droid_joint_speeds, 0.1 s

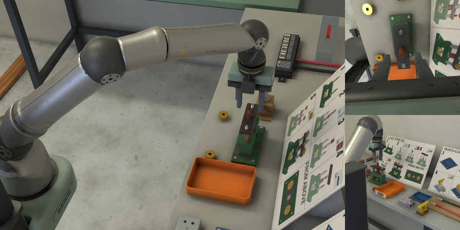R joints 84 44 37 70 -26 74 -48, 324 -554 167, 0 0 -100, 1 -100 0, 46. Torso joints 512. Base. Camera -672 -725 1132, 66 26 -70, 29 -95 -8

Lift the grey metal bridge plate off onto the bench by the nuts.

[0.05, 0.10, 0.06, 0.14, -0.12, -0.18, 0.09, 0.58, 0.002, 0.000, 0.000, 0.00]
